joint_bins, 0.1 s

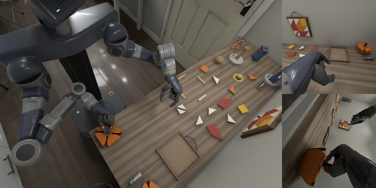R joints 22 81 -103 137 2 -100 24, 415 -52 86, 83 -38 -40, 44 90 6, 3, tips 14 28 125, 22 48 123, 6 45 63, -10 42 56, -22 42 51. L joints 58 65 -39 115 62 -98 63, 482 242 169, 22 -53 -82, -93 -38 0, 24, tips 15 -21 124, 15 -75 126, 6 -44 74, -10 -40 66, -22 -39 60. Torso joints 404. Base. Camera 617 -81 802, -33 34 -88, 59 80 8

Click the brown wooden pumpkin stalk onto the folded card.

127 129 131 129 131 126 126 0 128 128 128 128 128 128 128 128 128 128 128 128 128 128 128 128 128 128 128 128 128 128 63 128 128 128 128 128 128 128 128 128 128 128 128 128 128 128 128 128 128 128
